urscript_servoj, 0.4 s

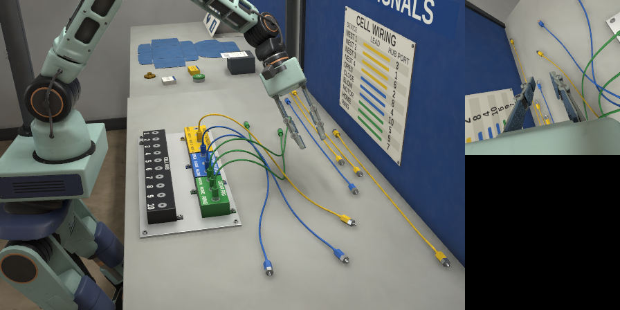R joints 1 30 14 99 -58 50 -34, 626 -51 156, 36 -49 -80, -91 2 -42, 40. Torso joints 355. Base. Camera 414 -1180 687, 2 89 -45, 100 -4 -3
servoj([0.0221, 0.5225, 0.2523, 1.7245, -1.0038, 0.8648, -0.5901])
rq_move(182)
set_torso([0.355])
set_base([0.000, 0.000, 0.0000])

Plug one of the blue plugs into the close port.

servoj([-0.1936, 0.9646, 0.1549, 1.2319, -1.1911, 1.2574, -0.8946])
